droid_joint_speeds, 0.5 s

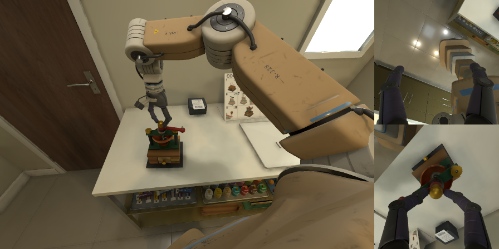R joints 117 8 -124 62 -76 37 124, 492 -204 224, 0 0 -100, 95 30 0, 29, tips 0 -24 146, 0 22 146. L joints 169 21 -142 98 -80 66 -132, 317 298 438, 0 0 -100, 0 -100 0, 126, tips 0 75 146, 0 -74 147. Torso joints 511. Base. Head -36 42. Camera 89 -48 587, 60 -44 -67, -58 -81 0

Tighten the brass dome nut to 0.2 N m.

[0.08, -0.03, -0.10, 0.00, 0.05, 0.12, -0.41, 0.74, 0.000, 0.000, 0.000, 0.000, -0.002, 0.000, 0.00, 0.00, 0.00, 0.00, 0.00, 0.00, 0.00, 0.00, 0.000, 0.000, 0.000, 0.000, 0.000, 0.000, 0.000, 0.000, 0.000, 0.000, 0.00, 0.00]
